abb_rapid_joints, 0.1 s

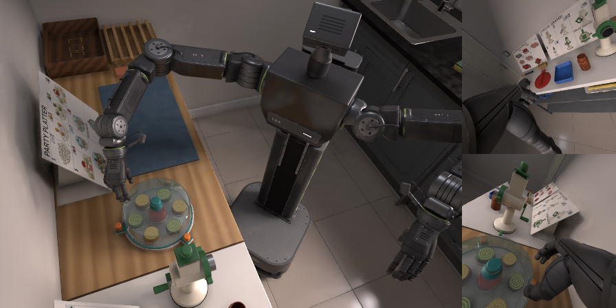R joints 106 62 -115 82 120 -47 -19, 583 -328 184, -8 15 -99, 87 49 1, 48, tips 12 9 105, 20 70 106, 5 70 106, -8 33 56, -18 33 50. L joints 28 115 -19 121 100 -54 26, 417 401 312, 0 0 -100, -100 0 0, 81, tips 13 10 103, 18 -89 104, 3 -90 105, -11 -90 102, -24 -88 86. Torso joints 767. Base. Camera 921 164 1062, -56 -27 -78, -52 85 8
T_ROB_R: MoveAbsJ [105.8,62.5,-114.8,81.8,119.7,-46.6,-18.8], vmax, fine, tool0;
T_ROB_R: g_MoveTo 48.2;
T_ROB_R: Set_thumb [12.2,9.2,104.7];
T_ROB_R: Set_index [20.1,69.7,105.9];
T_ROB_R: Set_middle [5.4,70.4,105.6];
T_ROB_R: Set_ring [-8.1,33.5,55.7];
T_ROB_R: Set_little [-17.8,32.7,49.9];
T_ROB_L: MoveAbsJ [28.3,115.3,-19.0,121.5,99.6,-53.8,26.0], vmax, fine, tool0;
T_ROB_L: g_MoveTo 80.6;
T_ROB_L: Set_thumb [12.6,10.4,103.3];
T_ROB_L: Set_index [17.8,-89.0,104.3];
T_ROB_L: Set_middle [3.3,-89.5,105.2];
T_ROB_L: Set_ring [-10.6,-90.1,102.1];
T_ROB_L: Set_little [-23.7,-87.9,85.7];
Set_torso [766.5];
Set_base [0.0,0.0,0.0];

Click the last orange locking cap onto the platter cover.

T_ROB_R: MoveAbsJ [112.2,67.0,-116.3,90.1,116.4,-49.6,-12.9], vmax, fine, tool0;
T_ROB_R: g_MoveTo 49.3;
T_ROB_R: Set_thumb [12.3,8.4,104.6];
T_ROB_R: Set_index [20.2,70.2,105.8];
T_ROB_R: Set_middle [5.4,70.9,105.5];
T_ROB_R: Set_ring [-8.2,33.4,55.6];
T_ROB_R: Set_little [-17.4,32.5,50.0];
T_ROB_L: MoveAbsJ [28.0,115.2,-18.7,121.4,99.5,-53.9,26.0], vmax, fine, tool0;
